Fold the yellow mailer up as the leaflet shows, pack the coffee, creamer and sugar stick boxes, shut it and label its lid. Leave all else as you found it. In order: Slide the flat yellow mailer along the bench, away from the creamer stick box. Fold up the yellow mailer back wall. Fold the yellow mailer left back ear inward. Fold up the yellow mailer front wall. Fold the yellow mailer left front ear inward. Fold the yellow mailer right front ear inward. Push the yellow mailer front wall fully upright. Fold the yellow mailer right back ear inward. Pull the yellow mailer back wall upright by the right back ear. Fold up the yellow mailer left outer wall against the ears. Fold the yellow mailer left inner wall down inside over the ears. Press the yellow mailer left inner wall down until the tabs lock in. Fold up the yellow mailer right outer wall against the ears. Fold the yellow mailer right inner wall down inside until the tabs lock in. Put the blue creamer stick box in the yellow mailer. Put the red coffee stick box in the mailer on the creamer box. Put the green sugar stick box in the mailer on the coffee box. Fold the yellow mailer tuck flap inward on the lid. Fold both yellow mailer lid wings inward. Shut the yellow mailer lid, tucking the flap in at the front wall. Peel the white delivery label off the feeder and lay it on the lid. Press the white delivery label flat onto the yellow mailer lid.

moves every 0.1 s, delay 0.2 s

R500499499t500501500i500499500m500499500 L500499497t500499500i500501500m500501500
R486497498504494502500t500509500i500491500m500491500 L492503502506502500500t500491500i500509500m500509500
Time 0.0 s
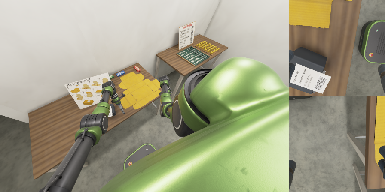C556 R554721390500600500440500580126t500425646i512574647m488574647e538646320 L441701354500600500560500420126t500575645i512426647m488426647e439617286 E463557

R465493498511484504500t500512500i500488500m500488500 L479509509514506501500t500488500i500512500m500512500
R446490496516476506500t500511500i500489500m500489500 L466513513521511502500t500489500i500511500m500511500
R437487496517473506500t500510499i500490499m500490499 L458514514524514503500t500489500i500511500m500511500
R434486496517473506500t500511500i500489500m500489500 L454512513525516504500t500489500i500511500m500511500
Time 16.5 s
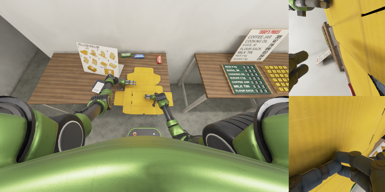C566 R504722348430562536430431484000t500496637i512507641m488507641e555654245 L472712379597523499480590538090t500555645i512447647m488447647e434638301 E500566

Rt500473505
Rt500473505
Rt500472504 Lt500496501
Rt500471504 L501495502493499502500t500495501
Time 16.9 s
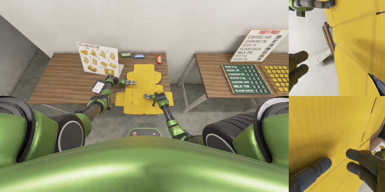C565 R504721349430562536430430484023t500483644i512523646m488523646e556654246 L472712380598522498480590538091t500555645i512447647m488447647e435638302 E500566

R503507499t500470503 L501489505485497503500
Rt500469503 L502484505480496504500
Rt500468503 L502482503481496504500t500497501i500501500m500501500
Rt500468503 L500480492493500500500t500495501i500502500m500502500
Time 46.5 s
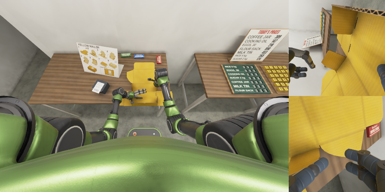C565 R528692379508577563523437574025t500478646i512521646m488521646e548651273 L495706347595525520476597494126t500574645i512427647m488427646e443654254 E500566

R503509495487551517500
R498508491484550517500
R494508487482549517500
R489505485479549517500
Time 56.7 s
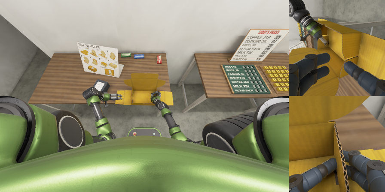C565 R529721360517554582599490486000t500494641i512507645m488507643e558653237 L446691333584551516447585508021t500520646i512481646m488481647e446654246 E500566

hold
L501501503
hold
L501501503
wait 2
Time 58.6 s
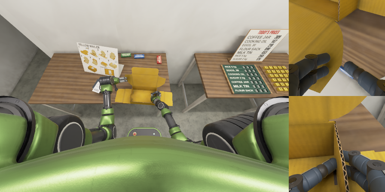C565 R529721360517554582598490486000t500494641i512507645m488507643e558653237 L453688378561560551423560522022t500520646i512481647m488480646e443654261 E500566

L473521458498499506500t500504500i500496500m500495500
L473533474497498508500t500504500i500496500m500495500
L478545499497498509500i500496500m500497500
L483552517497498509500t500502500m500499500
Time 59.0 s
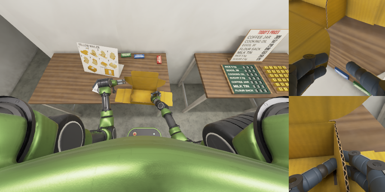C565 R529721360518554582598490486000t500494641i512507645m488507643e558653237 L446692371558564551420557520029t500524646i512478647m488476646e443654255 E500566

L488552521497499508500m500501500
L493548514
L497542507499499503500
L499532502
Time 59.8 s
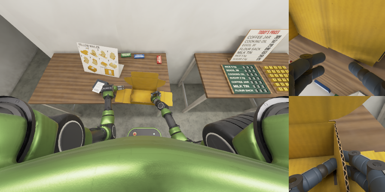C565 R529721360518554582598490486000t500494641i512507645m488507643e558653237 L438720373549572550413548516036t500527646i512474647m488474646e442654260 E500566

L500503481
L500503481499498500500
L500501483499498500500
L500495490
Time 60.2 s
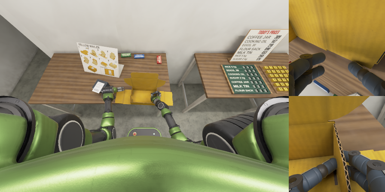C565 R529721360517554582598490486000t500494641i512507645m488508643e558653237 L438721369547572551413547515035t500526645i512474647m488474646e443654256 E500566

L500487494498500498500t500496500i500504500m500504500
L500481484494503492500i500505500m500505500
L501479467490506484500t500495500i500505500
L502483454488508478500t500496500i500505500m500505500
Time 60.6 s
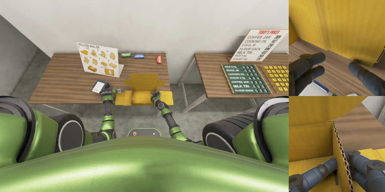C565 R529721360517554582599490486000t500494641i512507645m488508643e558653237 L437719365547572551413547513035t500526646i512474647m488474646e444654252 E500566

L503487449489508475500t500493498i500505499m500505499
L504492448490506473500t500498500i500502500m500502500
L505496448490504473500t500492497i500506498m500506498
L505498449491503472500t500502501i500499500m500500501
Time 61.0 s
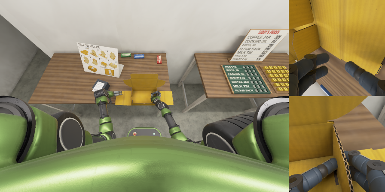C565 R529721360517554582599490486000t500494641i512507645m488508643e558653237 L438713351565565539426566512022t500520645i512481646m488480646e445654248 E500566

L505499449491502472500
L505499449491502472500m500498501
L505499452491502474500i500499501
L504499467494502481500
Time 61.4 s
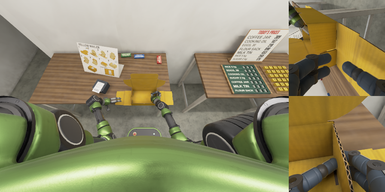C565 R529721360517554582599490486000t500494641i512507645m488508643e558653237 L440711333585544530452588506019t500518645i512482646m488482646e448654245 E500566

hold
L501500496
hold
hold
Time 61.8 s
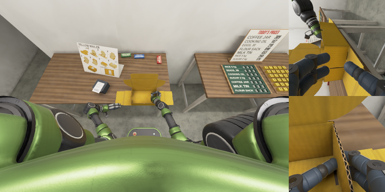C565 R529721360517554582599490486000t500494641i512507645m488508643e558653237 L441710320594524526475597500021t500520645i512481647m488481647e449654245 E500566

hold
L501524505500498495500
L502546509500497490500
L502553516500496488500t500495499i500504499m500504499
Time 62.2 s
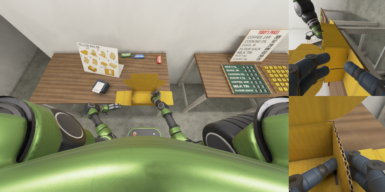C565 R529721360517554582599490486000t500494641i512507645m488508643e558653237 L441710319594523526476597500021t500520645i512481647m488481647e449654245 E500566

L501542522500496491500t500498500i500502500m500502500
L501525529t500493497i500506498m500505498
L501512532500499499500t500498500i500502500m500502500
L501504525t500497501i500504501m500504501
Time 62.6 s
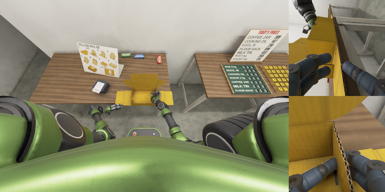C565 R529721360517554582599490486000t500494641i512507645m488508643e558653237 L442726325595511530489599500017t500517645i512483646m488483646e440654254 E500566

Li500503501
Lt500497501i500504501m500504501
Lt500496501i500506500m500506500
Lt500495500i500506500m500506500
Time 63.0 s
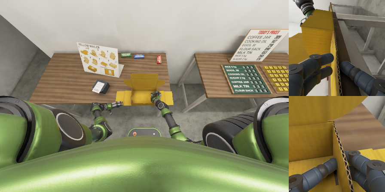C565 R529721360517554582599490486000t500494641i512507645m488508643e558653237 L442727332595510530490599500009t500514645i512487647m488487647e435653262 E500566

Lt500494499i500506499m500506499
Lt500493499i500501499m500501499
Lt500490495i500508496m500508496
L501500503t500481489i500516492m500515492
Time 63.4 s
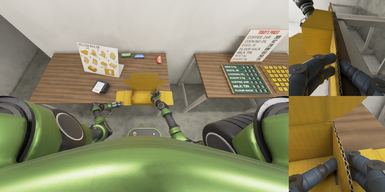C565 R529721360517554582599490486000t500494641i512507645m488508643e558653237 L442727332595510530489599500002t500511646i512491647m488492647e435653262 E500566

L501498503500499501500t500474483i500524488m500523488
L502490502500499509500t500474483i500524487m500523488
L503480502500499518500t500475484i500523488
L506471502501498526500
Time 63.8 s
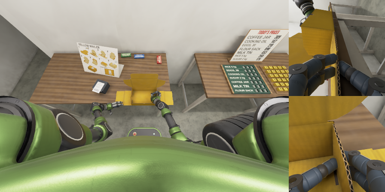C565 R529721360517554582599490486000t500494641i512507645m488508643e558653237 L442727332595511530489599499000t500507644i512493646m488493646e435653261 E500566

L509467502501498529500
L514468501501498529500
L517469501501498529500
L521472501502498529500
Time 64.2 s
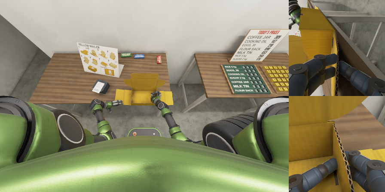C565 R529721360517554582599490486000t500494641i512507645m488508643e558653237 L443719332587538531460592499000t500507644i512493646m488493646e445654248 E500566

L524474501502499529500
L527476501502499529500
L529479501502499529500
L531483501502499529500
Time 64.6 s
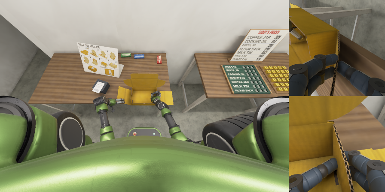C565 R529721360517554582599490486000t500494641i512507645m488508643e558653237 L449710332568565533431573500000t500507644i512494646m488493646e450653234 E500566

L532486501502499529500
L533490501502499529500t500477486m500524487
L532493501502499527500t500481489i500518491m500520490
L520497502501500513500t500492497i500507497m500508497
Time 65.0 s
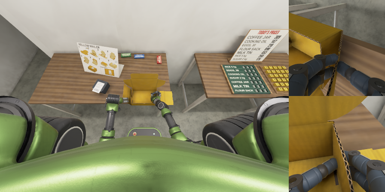C565 R529721360517554582599490486000t500494641i512507645m488508643e558653237 L459704332542584535411545500000t500506643i512494646m488492646e443652227 E500566

L504501503498500496500t500501500i500499500m500499500
L490503504497501483500t500502500i500498500m500498500
L484503504496501477500t500500499i500501500m500501500
L482502504497501476500t500501500i500499500m500500499
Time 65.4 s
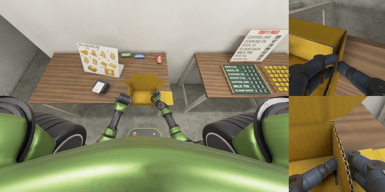C565 R529721360517554582599490486000t500494641i512507645m488508643e558653237 L463703332532588535406534500000t500508644i512492646m488491647e437652231 E500566

L483501504497500477500t500503500i500497500m500498499
L484502504498500479500t500510501i500489500m500490499
L485503504499500481500t500508501i500495500m500494500
L486503503500499482500t500514501i500490500m500491500
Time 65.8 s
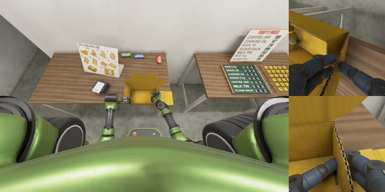C565 R529721360517554582599490486000t500494641i512507645m488508643e558653237 L458703333556577531419559500004t500511644i512490646m488489646e444652229 E500566

L486503502500499482500t500511501i500495500m500496500
L486503503500499482500t500513500i500492500m500493500
L486502503500499482500t500510500
L486499504500499482500t500503500i500494500m500494500
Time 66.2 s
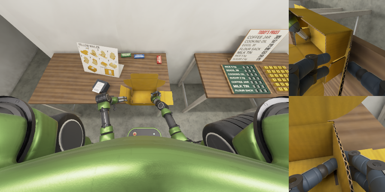C565 R529721360517554582599490486000t500494641i512507645m488508643e558653237 L453704333571563532434575499027t500526645i512481646m488481646e448653233 E500566

L486496504500499483500t500501500i500493500m500493500
L486494505500500483500t500499500
L485494505500500483500t500502500i500494500m500494500
L485494506500500483500
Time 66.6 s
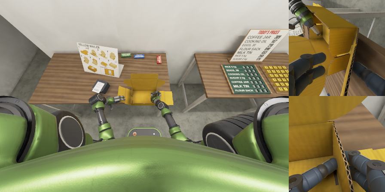C565 R529721360517554582599490486000t500494641i512507645m488508643e558653237 L449703334583546533452588499041t500532645i512474646m488473646e449654239 E500566

L485494506500499483500t500503500i500495500m500496500
L485494506500499483500t500503500i500496500m500496500
L485494506500499483500t500504500i500496500m500496500
L493491508500501482500t500504500i500496500m500496500
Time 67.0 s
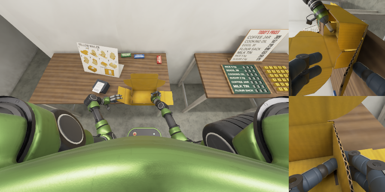C565 R529721360517554582599490486000t500494641i512507645m488508643e558653237 L444700335590528533471596499048t500534645i512468646m488468646e447654246 E500566

L502489511500504480500t500504500i500496500m500496500
L509487514500505479500t500504500i500495500m500495500
L512486515500506479500t500504500
L514488515500505478500t500504500i500496500m500496500
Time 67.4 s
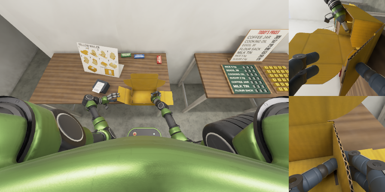C565 R529721360517554582599490486000t500494641i512507645m488508643e558653237 L442696338595507531493600499057t500539645i512464646m488464646e442654253 E500566

L516491514500503477500t500504500
L520497512500501476500
L524503509499498475500
L526510506499497477500
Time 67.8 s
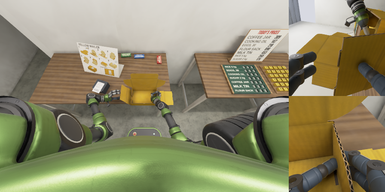C565 R529721360517554582599490486000t500494641i512507645m488508643e558653237 L446692342595481526520598500066t500543645i512460646m488460646e436653262 E500566

L524516502499496480500
L520522501
L517527500499499498500
L514525501500501511500
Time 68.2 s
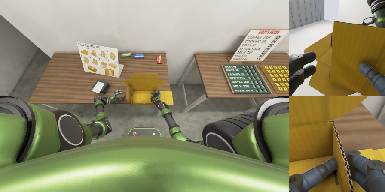C565 R529721360517554582599490486000t500494641i512507645m488508643e558653237 L454694344585456529545589500067t500544645i512460646m488460646e434652267 E500566

L513521501500503520500t500501501
L509513501501502519500t500501501
hold
hold
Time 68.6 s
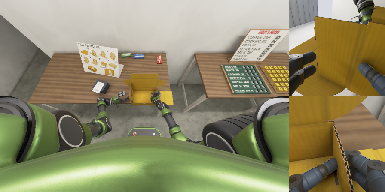C565 R529721360517554582599490486000t500494641i512507645m488508643e558653236 L459702344590467528535594500066t500543646i512460646m488460646e434652269 E500566

L502501502
hold
hold
L506499502499503511500t500500499
L510497502499505522500
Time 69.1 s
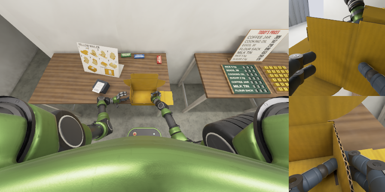C565 R529721360517554582599490486000t500494641i512507645m488508643e558653237 L459703344592472527529596500066t500543646i512460646m488460646e436653266 E500566

L513496502499507530500t500497499i500503500m500503500
L513496502500507532500t500499500i500501500m500501500
L514497502500508532500
L514499502500507532500t500501500i500499500m500499500
